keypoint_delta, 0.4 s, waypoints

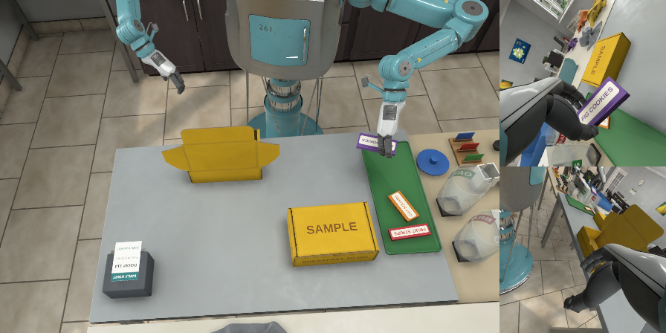R -323 1026 1003, 6 100 6, 74 0 -68, 69, tips 15 5 125, 21 89 125, 4 89 125. L 348 973 677, 24 96 -10, 31 2 95, 47, tips 15 -15 124, 21 -76 125, 4 -77 125. Base. Camera 1950, -4 84 53, 100 5 0

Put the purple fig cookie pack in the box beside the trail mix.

R500500500496500503503500497t500500500i500500500m500500500 L368516551498500449465501504t500489499i500507499m500504499 B500500500
